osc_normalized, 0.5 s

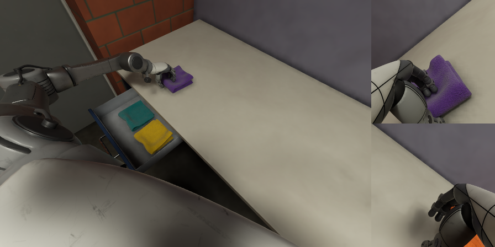R 373 -591 1003, 0 0 -100, 91 -41 0, 46, tips 14 20 134, 25 82 135, 6 82 135, -11 82 131. L 641 381 843, 16 -8 -98, -88 44 -17, 48, tips 13 -19 134, 25 -83 135, 7 -84 135, -11 -82 132. Base. Head 25 58. Camera 115 28 1430, 48 22 -85, 42 -91 0

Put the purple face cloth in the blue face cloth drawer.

[0.000, 0.000, 0.000, 0.000, 0.000, 0.000, 0.13, 0.000, 0.000, 0.000, 0.000, 0.000, 0.000, 0.000, 0.000, 0.000, 0.000, 0.000, 0.000, 0.007, -0.006, 0.003, 0.000, 0.000, 0.000, 0.31, 0.005, -0.031, -0.004, -0.004, 0.037, -0.001, 0.000, 0.035, -0.001, 0.000, 0.024, 0.000, 0.000, 0.000, 0.000, 0.000, 0.000]
